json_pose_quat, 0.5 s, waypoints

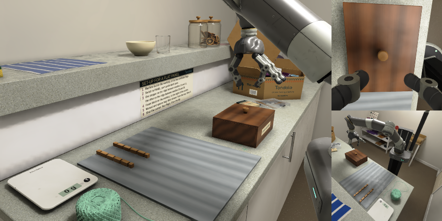R 329 -500 226, -8 2 -100, -95 29 8, 51, tips 0 -38 176, 30 124 158, 0 36 178, -30 124 157. Base. Camera 285 567 442, 33 -89 -31, -94 -35 -1
{"arm": {"position": [0.329, -0.500, 0.226], "rotation": [0.026, 0.597, -0.802, -0.030], "gripper": 0.051, "thumb": [0.000, -0.038, 0.176], "index": [0.030, 0.124, 0.158], "middle": [0.000, 0.036, 0.178], "ring": [-0.030, 0.124, 0.157]}, "base": [0.000, 0.000, 0.000]}

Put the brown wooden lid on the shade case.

{"done": true}
